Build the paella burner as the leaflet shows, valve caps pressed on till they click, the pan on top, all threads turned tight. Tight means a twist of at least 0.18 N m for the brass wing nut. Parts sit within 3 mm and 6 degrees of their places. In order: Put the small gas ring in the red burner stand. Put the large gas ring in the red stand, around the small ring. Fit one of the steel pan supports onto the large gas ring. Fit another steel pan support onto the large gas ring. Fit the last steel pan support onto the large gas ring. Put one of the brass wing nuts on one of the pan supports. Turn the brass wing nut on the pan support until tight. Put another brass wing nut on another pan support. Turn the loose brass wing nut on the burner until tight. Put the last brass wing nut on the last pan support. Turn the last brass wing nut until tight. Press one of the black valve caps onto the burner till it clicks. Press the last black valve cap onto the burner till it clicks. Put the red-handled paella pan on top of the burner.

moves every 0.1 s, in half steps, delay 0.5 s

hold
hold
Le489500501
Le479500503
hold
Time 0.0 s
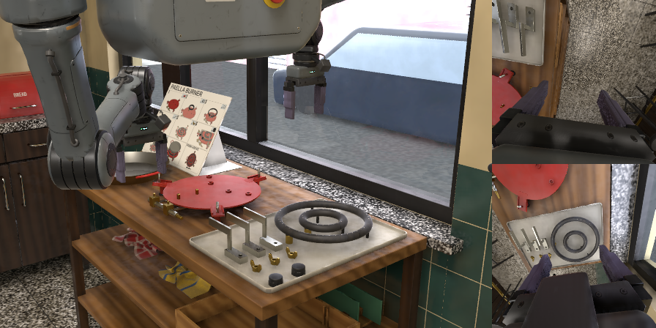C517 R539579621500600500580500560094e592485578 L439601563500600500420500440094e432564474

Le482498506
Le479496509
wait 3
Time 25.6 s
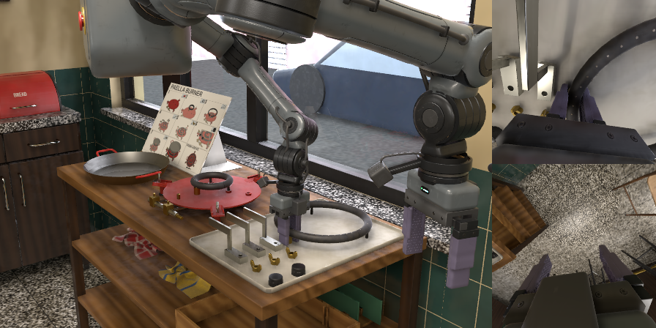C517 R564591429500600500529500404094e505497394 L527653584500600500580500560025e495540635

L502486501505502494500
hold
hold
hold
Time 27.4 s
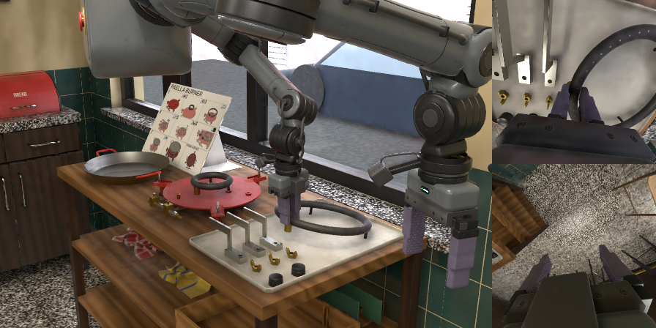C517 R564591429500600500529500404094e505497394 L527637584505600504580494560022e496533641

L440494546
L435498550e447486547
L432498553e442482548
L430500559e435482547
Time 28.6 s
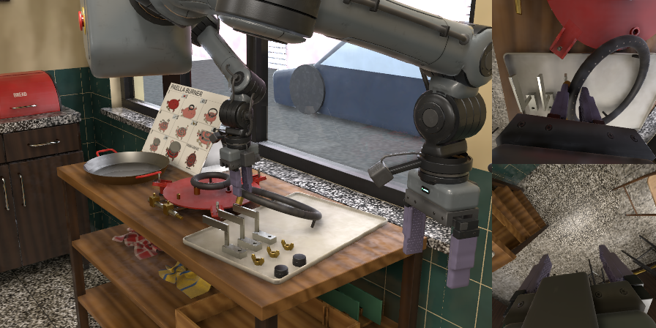C517 R564591429500600500529500404094e505497394 L496629609507600504581492558024e467523666

L423506555
L444506539
L479502519
hold
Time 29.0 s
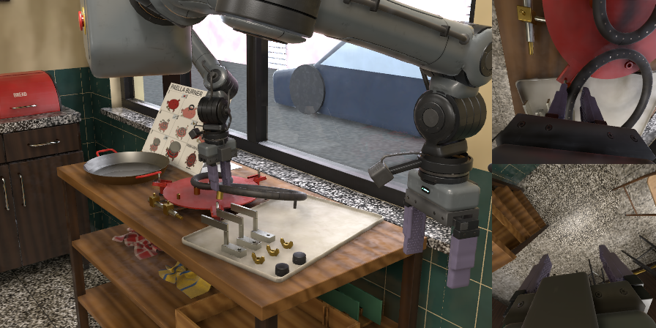C517 R564591429500600500529500404094e505497394 L479628622507600504581492558012e442515674

L500500500
hold
L500500500500500500540
L501498498
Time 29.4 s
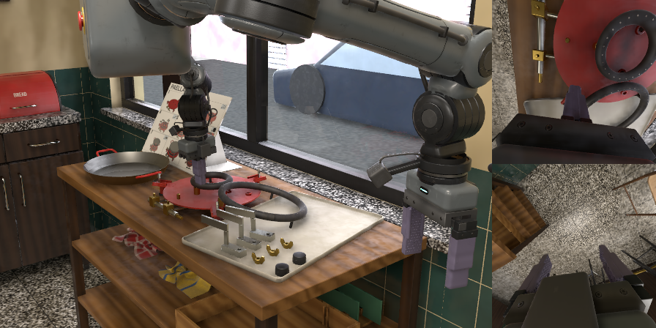C517 R564592429500600500529500404094e505497394 L467629630506600504580493560000e429510674

L500494500
L500484500
L502474501
L506466499
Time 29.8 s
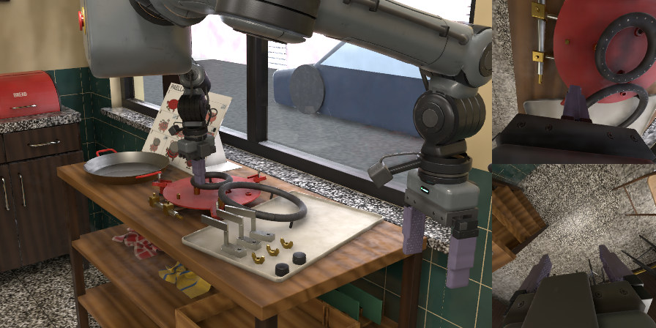C517 R564591429500600500529500404094e505497394 L467629630506600504580493560000e428509674

L514462499
L539458494499500502500
L569456490496500505500
L592456486496500505500
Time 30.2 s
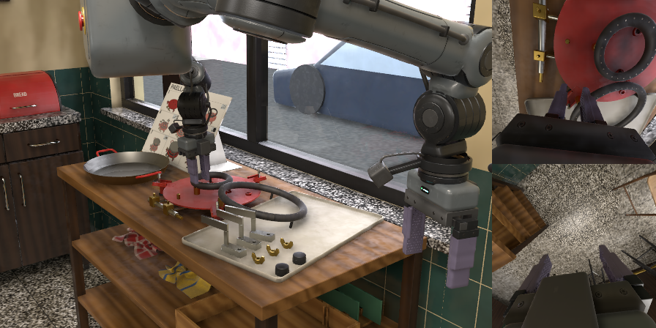C517 R564591429500600500529500404094e505497394 L467627630506600504580493560035e427508674

L604456485498500506500
L598460486498500506500e600504495
L587466487498500506500
L556478492
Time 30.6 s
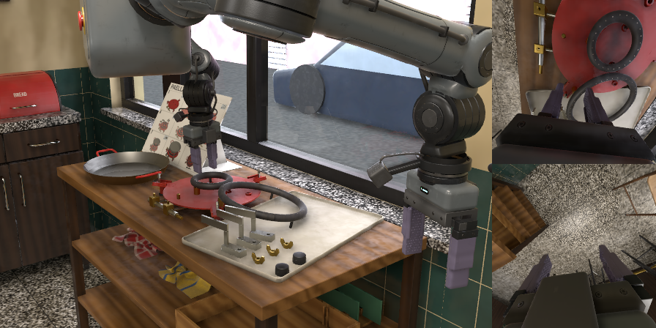C517 R564592429500600500529500404094e505497394 L473618629505600503580494560040e427506675

L531488494499500502500
hold
L503500500
hold
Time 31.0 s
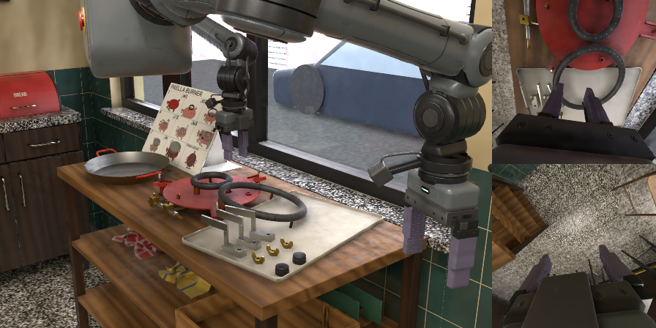C517 R564591429500600500529500404094e505497394 L497608626501600501580499560040e451508674

hold
hold
hold
hold
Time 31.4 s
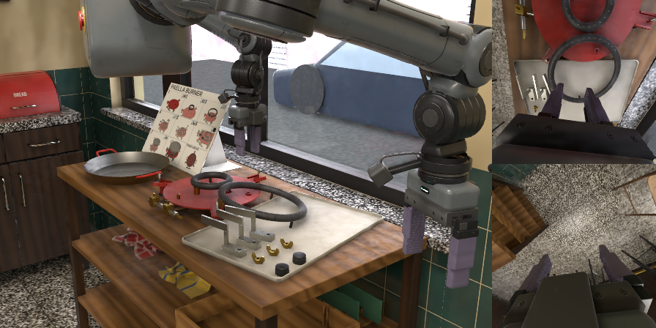C517 R564591429500600500529500404094e505497394 L501606625500600500580500560040e455508673

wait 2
L494506501499504502500
L486514498498512506500
L467532496494528513500
L451548493490542521500
L445554493491546524500
L450550495495542522500
L466534497497528516500
L482516500498514509500
